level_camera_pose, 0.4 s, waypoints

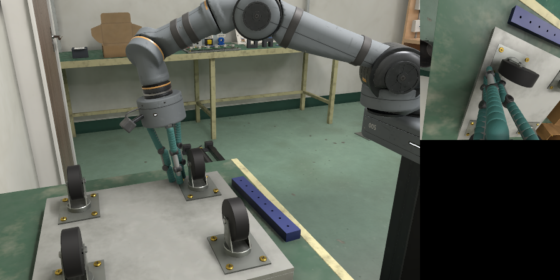R -85 389 782, 16 99 -3, 98 -16 -14, 14. Base. Camera 1215, -1 36 93, 100 2 0
R479597445516599497598484486014 B500500500

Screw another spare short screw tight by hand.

R479597446515599494591484463024
